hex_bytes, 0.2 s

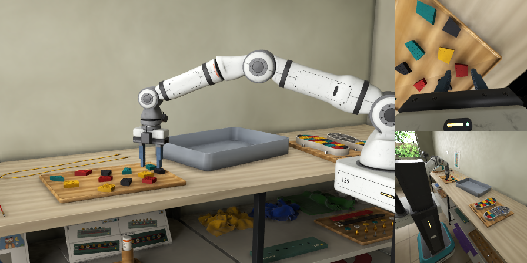R -152 426 1637, 0 100 0, 94 0 -34, 49. Base. Camera 492, 0 19 98, 100 -1 0

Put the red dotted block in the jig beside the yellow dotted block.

7FA8068207FC8038198E6800800800
